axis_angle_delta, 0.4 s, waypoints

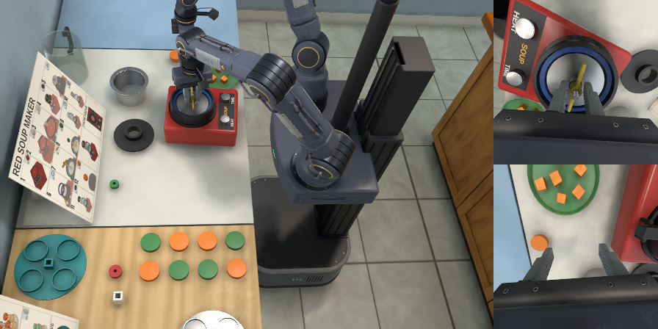R 461 -260 1013, 0 0 -100, -9 100 0, 71. L 442 -53 1008, 0 0 -100, 96 27 0, 25. Base. Camera 442 945 2168, -11 -54 -83, -99 6 9

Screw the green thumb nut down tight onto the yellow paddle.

right position: 0.0 0.1 0.0; rotation: 0.15 -0.72 -0.67 0.4
left position: 0.1 0.0 1.8; rotation: -0.37 0.91 -0.20 0.4; gripper: 2.9
base: 0.1 0.1 0.0
